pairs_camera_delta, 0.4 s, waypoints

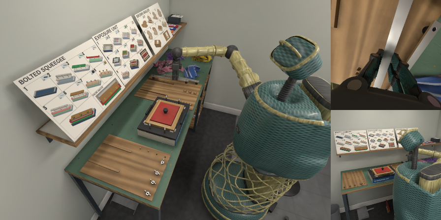R 89 -291 1578, -1 74 68, 22 -66 72, 24. Camera 937, 2 -74 -68

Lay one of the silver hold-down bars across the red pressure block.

position x=-41 y=+60 z=-149 rotation rx=+0.6 ry=-21.0 rz=-18.9 grip=-23
